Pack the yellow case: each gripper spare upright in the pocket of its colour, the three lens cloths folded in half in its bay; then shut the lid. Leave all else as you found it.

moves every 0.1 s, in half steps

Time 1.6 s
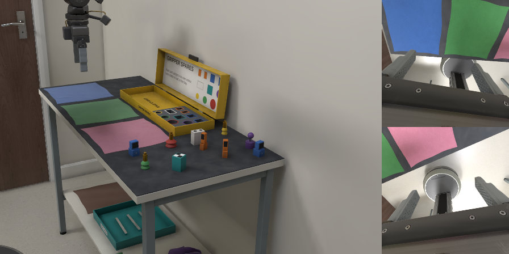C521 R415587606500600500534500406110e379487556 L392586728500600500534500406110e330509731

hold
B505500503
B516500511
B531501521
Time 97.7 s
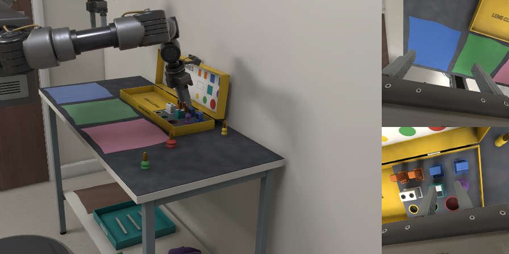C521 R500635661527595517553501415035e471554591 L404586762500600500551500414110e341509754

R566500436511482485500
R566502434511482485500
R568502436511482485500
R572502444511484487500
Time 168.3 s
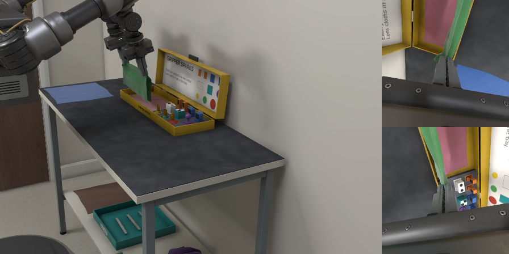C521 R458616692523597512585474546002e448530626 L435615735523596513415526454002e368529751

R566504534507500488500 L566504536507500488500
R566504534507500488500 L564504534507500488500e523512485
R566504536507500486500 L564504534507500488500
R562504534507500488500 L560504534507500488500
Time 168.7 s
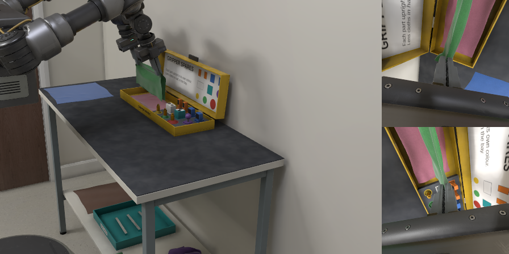C521 R474616700531593517582464544002e448534630 L451617743531594517418535456002e373532748

R556504530507500488500 L556504532505500488500
R543502523 L543502523504500492500
R529500516502500494500 L527500516504500494500
R514500507 L512500507
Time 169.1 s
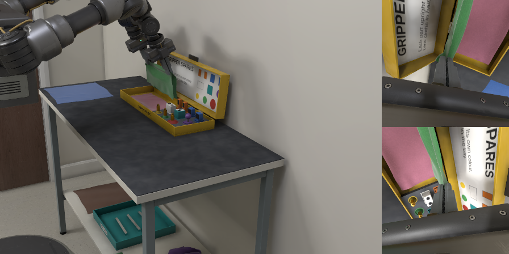C521 R482617705536591519580459543002e447538633 L459617748536591519420541457002e377536747

hold
hold
hold
hold
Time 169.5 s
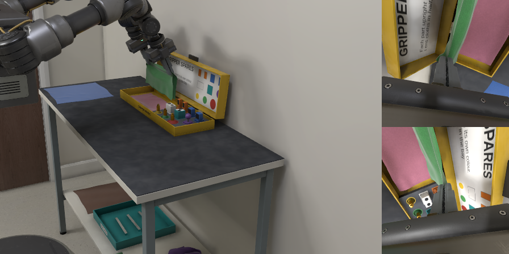C521 R483617705537591520580458543002e447538633 L460617748537591520420542457002e377536747

hold
hold
R500498500
hold
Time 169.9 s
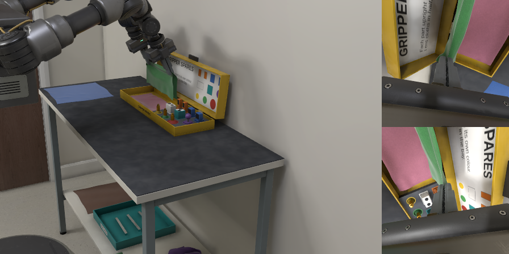C521 R483617705537591520580458543002e447538633 L460617748537591520420542457002e377536747

hold
hold
hold
hold
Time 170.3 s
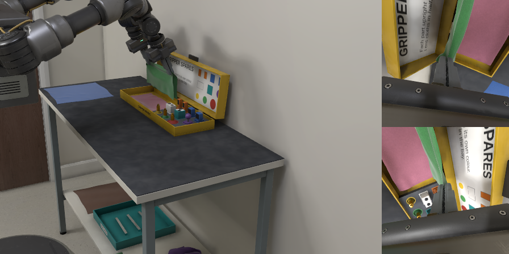C521 R483617705537591520580458543002e447538634 L460617748537591520420542457002e377536747

hold
hold
hold
hold
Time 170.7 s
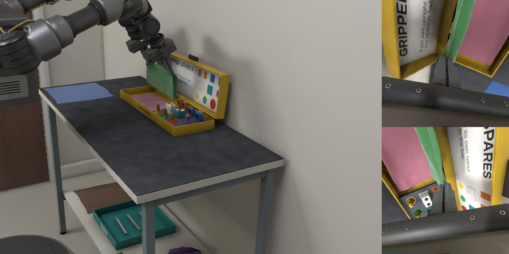C521 R483617705537591520580458543002e447538634 L460617748537591520420542457002e377536747

hold
hold
hold
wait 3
R504506502 L504504502
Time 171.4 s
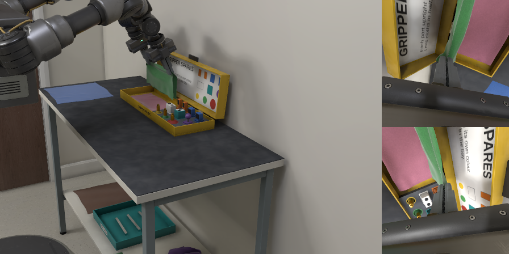C521 R483617705537591520580458543002e447538634 L460617748537591520420542457002e377536747

R510512505 L510512505
R517522509 L518520507
R521526511502500498500e497518512 L521526509500500498500
R517530509 L517530509
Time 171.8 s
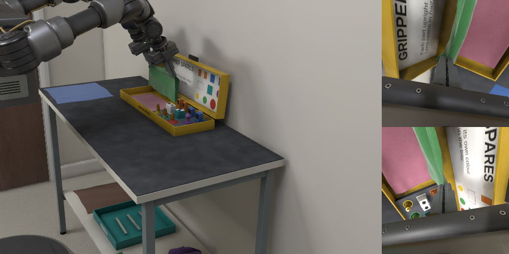C521 R486620707537591520580458543002e446542636 L463620749537591520420542457002e380539746

R510528505 L510530507
R500526502 L502526500
R496524498500500498500 L496524498502500498500
R488522493502500496500 L488520493502500496500
